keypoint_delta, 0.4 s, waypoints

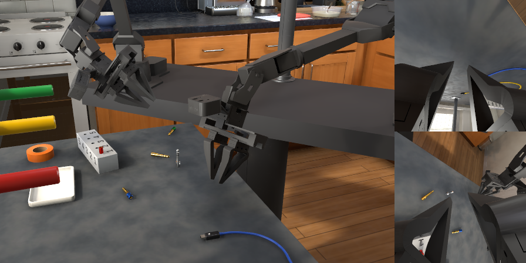R -110 283 816, 75 64 -15, 53 -72 -45, 27. L 37 383 665, -32 89 -33, 63 -7 -78, 23. Camera 433, 0 40 92, 100 0 0

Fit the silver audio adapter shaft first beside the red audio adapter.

R521496475495504526498514535 L507512504519477459496471431
